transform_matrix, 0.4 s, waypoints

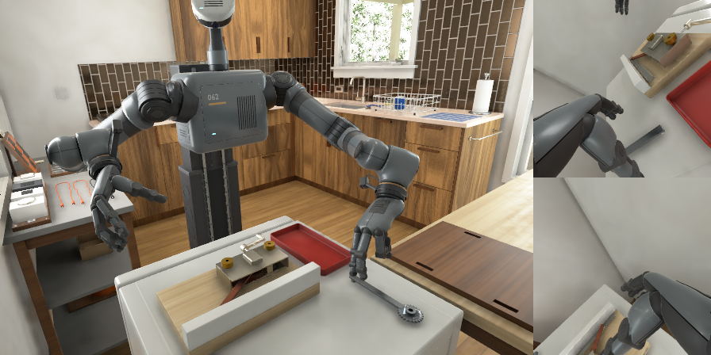R 438 -389 212, 63 57 -53, 55 -81 -21, 96, tips 17 -13 122, 29 106 124, 6 107 125, -18 107 121. L 685 5 74, 22 -7 -97, -13 99 -10, 96, tips 17 13 122, 29 -106 123, 6 -107 125, -13 -40 67. Camera 1046 -506 482, -78 53 -33, 57 82 -4
right matrix: 0.546 0.551 0.631 0.438 0.161 -0.808 0.566 -0.389 0.822 -0.208 -0.530 0.212; gripper: 0.096; thumb: 0.017 -0.013 0.122; index: 0.029 0.106 0.124; middle: 0.006 0.107 0.125; ring: -0.018 0.107 0.121
left matrix: -0.966 -0.129 0.224 0.685 -0.148 0.987 -0.068 0.005 -0.212 -0.098 -0.972 0.074; gripper: 0.096; thumb: 0.017 0.013 0.122; index: 0.029 -0.106 0.123; middle: 0.006 -0.107 0.125; ring: -0.013 -0.040 0.067

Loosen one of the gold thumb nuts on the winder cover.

right matrix: 0.546 0.551 0.631 0.437 0.161 -0.808 0.566 -0.389 0.822 -0.207 -0.530 0.213
left matrix: -0.998 -0.006 0.058 0.661 -0.006 1.000 -0.003 -0.007 -0.058 -0.003 -0.998 0.094
